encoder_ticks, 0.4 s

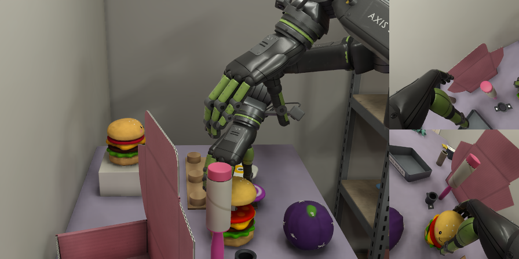R joints 71 45 -78 115 -124 62 -144, 473 -94 116, 0 1 -100, 81 59 1, 85, tips 15 -8 124, 21 92 127, 4 92 125, -13 89 121, -28 90 109. L joints 100 32 -70 97 68 -97 60, 533 114 351, 0 0 -100, -100 0 0, 96, tips 15 12 123, 21 -106 124, 4 -106 125, -13 -107 122, -28 -104 102. Torso joints 412. Base. Camera 793 759 611, -24 -90 -37, -97 26 1
2854,2565,1158,3356,636,2756,413,85,15,-8,124,21,92,127,4,92,125,-13,89,121,-28,90,109,3186,2413,1251,3154,2822,941,2729,96,15,12,123,21,-106,124,4,-106,125,-13,-107,122,-28,-104,102,412,0,0,2048

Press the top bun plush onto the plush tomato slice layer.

2828,2557,1144,3331,617,2720,389,70,15,31,126,21,77,127,5,72,123,-12,84,121,-28,90,109,3187,2413,1251,3154,2822,941,2729,96,15,12,123,21,-106,124,4,-106,125,-13,-107,122,-28,-104,102,412,0,0,2048
